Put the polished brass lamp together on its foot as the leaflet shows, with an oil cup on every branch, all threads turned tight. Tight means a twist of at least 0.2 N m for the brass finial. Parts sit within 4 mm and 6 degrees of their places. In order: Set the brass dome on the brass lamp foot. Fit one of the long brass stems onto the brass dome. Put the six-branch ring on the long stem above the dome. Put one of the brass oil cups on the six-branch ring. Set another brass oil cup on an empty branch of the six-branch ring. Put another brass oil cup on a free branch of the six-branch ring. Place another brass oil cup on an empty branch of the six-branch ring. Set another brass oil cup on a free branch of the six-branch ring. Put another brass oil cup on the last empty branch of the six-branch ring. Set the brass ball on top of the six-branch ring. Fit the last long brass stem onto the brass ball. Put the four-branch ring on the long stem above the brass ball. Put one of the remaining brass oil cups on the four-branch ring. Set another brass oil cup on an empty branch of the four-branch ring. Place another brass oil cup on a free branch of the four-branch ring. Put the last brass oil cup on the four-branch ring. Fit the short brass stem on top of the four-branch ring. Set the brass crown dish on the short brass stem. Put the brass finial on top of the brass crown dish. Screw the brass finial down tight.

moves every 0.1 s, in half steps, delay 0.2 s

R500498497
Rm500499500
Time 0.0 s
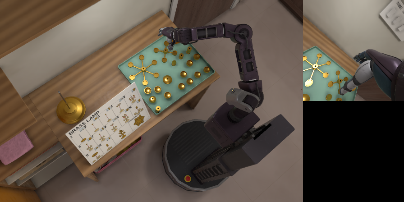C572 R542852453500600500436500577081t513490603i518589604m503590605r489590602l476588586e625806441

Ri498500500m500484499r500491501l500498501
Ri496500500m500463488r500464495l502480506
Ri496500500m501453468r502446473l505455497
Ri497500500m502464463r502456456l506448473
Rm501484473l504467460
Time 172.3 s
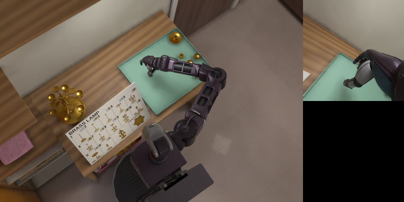C572 R519884428486598490442500581035t512506604i512572605m506537562r491533555l482533550e598820387

R600526536504522491500
R601526535504522491500
R601528535503520493500e522492482
R600528536503520493500e515492487
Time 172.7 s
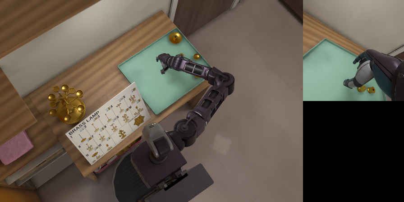C572 R541890436489599494455500589035t512506604i512572605m506537562r491533555l482533550e606820382

R599526538503522493500
R600526536503522493500
R601528535502520492500
R593534533502520492500
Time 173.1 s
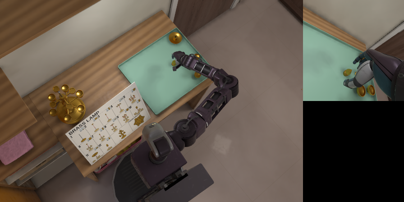C572 R562896445494600498469500595035t512506604i512572605m506537562r491533555l482533550e610819379

R579540529503518493500
R554544521503512495500
R526544510
R506534501501502498500
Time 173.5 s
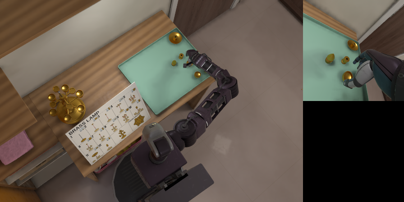C572 R584904453499600500484500599035t512506604i512572605m506537562r491533555l482533550e608822380

R498516499
R498502499
hold
hold
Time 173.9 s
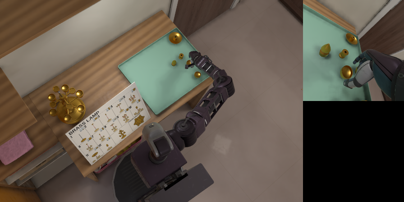C572 R586910454500600500485500599035t512506604i512572605m506537562r491533555l482533550e606825381

hold
hold
R495498497
hold
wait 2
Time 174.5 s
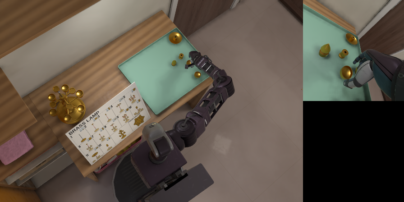C572 R586910454500600500485500599035t512506604i512572605m506537562r491533555l482533550e606825381

R497512496
R496524498t500506500i500495500
R496528498
R496522498i500495500
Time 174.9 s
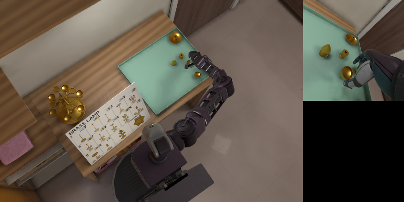C572 R585912454500600500485500599035t512507604i512572605m506537562r491533555l482533550e605826382

R497512496t500504500i500495500
Rt500504500i500495500
Ri500495500
Rt501500500i500495500
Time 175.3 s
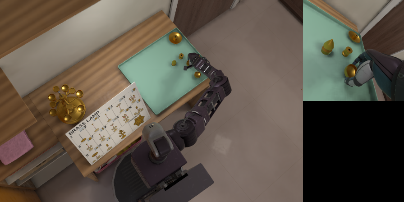C572 R585916454500600500485500599027t512512604i512566605m506537562r491533555l482533550e603828382

R499500497t501503500
Rt501509499i502491498m500500498r500501498l500500499
Rt500515497i502487497m500500497r500500497l500500498
Rt500515497i502486497l501500498
Rt500516497i501485497m500500497r500500498l501500498
R499486497t501510498i501490498r500500498l501501498
R499462497t501507499i501493499m500500497r500500498l500500498
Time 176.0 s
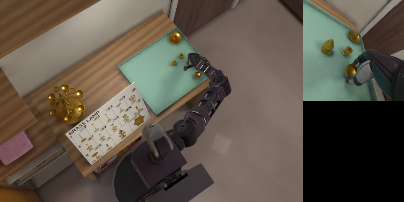C572 R585916454500600500485500599022t513515604i513561605m506537559r492534553l482533548e603828382

R486438496500498500500r500500498l500500498
R465426490500494500500t500508499m500500497r500500498l500500498
R440424487500490500500t500510499i500491498
R419432484500486500500t501512499i501489498m500500498r500501498
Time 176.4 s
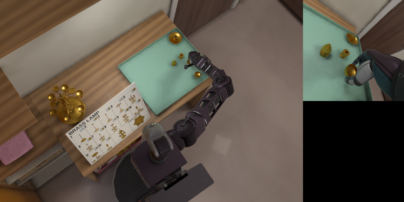C572 R583907454500600500484500599022t513515604i513562605m506537556r492533550l482533546e608823380

R405436481500484500500t501513498i501487497m500501498l500501499
R402438482500484500500t501515497i501486497
R402440482500484500500t501516496i502484496r500501499l500501499e486486516
R403442481497484501500t501517496i502483496
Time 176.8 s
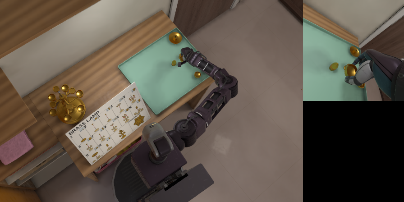C572 R569895451500600501476500597022t513515605i513562605m506537554r492534549l482534544e609820379

R402440482497484501500l500501499
R402442482500484500500r500501499
R405442481500484500500
R405440481500484500500
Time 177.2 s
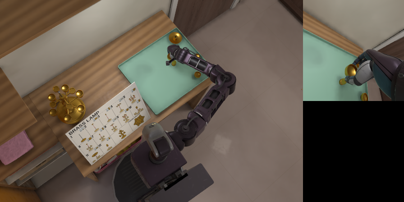C572 R549883447500600500465500594021t513516604i513561605m506538553r492535548l482535543e605817383

R405440481500484500500
R405440481500484500500e452482531
R403440481500484500500
R405442481500484500500
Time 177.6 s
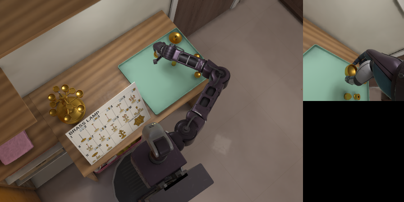C572 R529871443500600500454500589021t513516604i512561605m506538553r492536547l482535543e598816388

R403444476500484500500
R403444472500484500500
R403450461500484500500
R405458453500482500500
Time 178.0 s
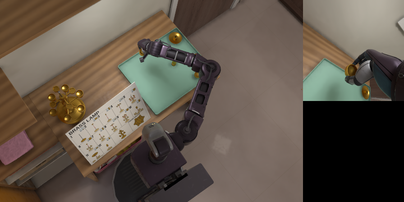C572 R509859439500600500444500583021t513516604i512561605m506538553r492536547l482535543e585812394

R408466443499482502500e440480514
R411472436501482503500e442478510
R415480427502484501500
R419488419500484500500
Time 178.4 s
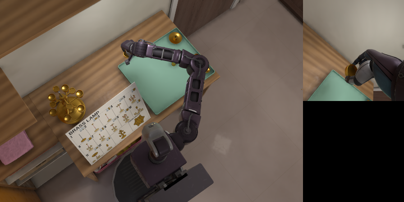C572 R490850430500600500435500576021t513516604i512561605m506538553r492536547l482535543e571808398

R422490417500484500500
R426496414500484500500
R427498410500484500500e435494498
R426498409500484500500e428478493
